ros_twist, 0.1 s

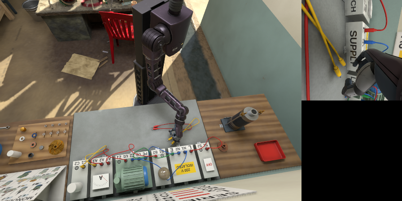R 448 -320 41, -20 -65 -73, 96 -29 0, 21, tips 13 16 90, 14 63 91, 5 36 62, -9 34 56, -18 33 50. Base. Camera 497 -602 1026, -31 33 -89, 68 73 3

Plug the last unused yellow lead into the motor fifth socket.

twist: {linear: {x: -0.002, y: -0.025, z: -0.017}, angular: {x: 0.00, y: -0.12, z: 0.08}}
gripper: {position: 0.019}
thumb: {thumb_x: 0.005, thumb_y: 0.060, thumb_z: 0.000}
index: {index_x: 0.006, index_y: -0.055, index_z: 0.000}
middle: {middle_x: 0.000, middle_y: 0.000, middle_z: 0.000}
ring: {ring_x: 0.000, ring_y: 0.000, ring_z: 0.000}
little: {little_x: 0.000, little_y: 0.000, little_z: 0.000}
cmd_vel: {linear: {x: 0.000, y: 0.000}, angular: {z: 0.00}}
